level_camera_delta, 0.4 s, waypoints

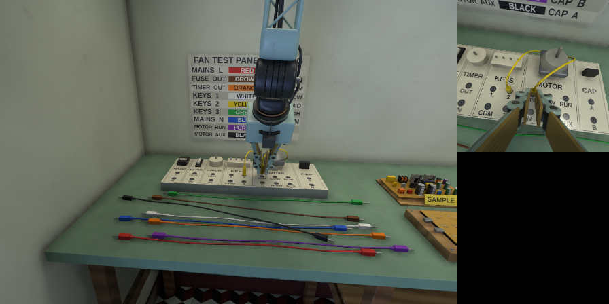R 115 338 731, 4 86 50, 100 0 -8, 11. Base. Camera 416, 0 36 93, 100 -1 0

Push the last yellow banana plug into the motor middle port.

R500504500499500500489 B500500500
